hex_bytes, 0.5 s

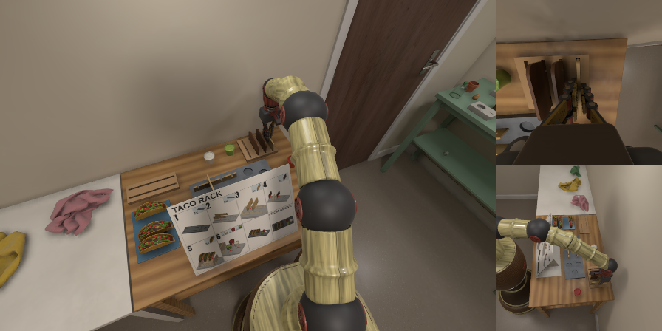R 101 829 795, 0 100 0, 92 0 38, 5. Base. Camera 888, 0 80 59, 100 0 0

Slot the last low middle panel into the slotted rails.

7F57FA5C6800800800FFF800800800
